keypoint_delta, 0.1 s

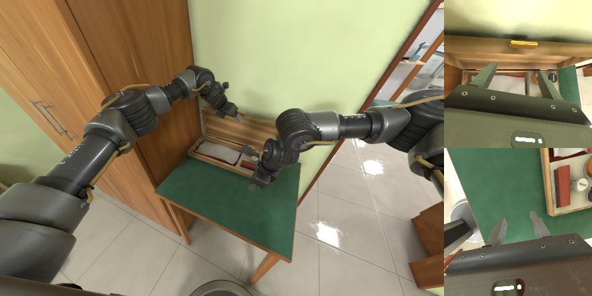R 121 474 342, -18 96 23, 43 -14 89, 50. L 46 370 657, 40 76 52, 80 0 -60, 85. Base. Camera 615, 0 66 75, 100 0 0

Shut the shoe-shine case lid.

R500500500 L522499494500477543485476520 B500500500
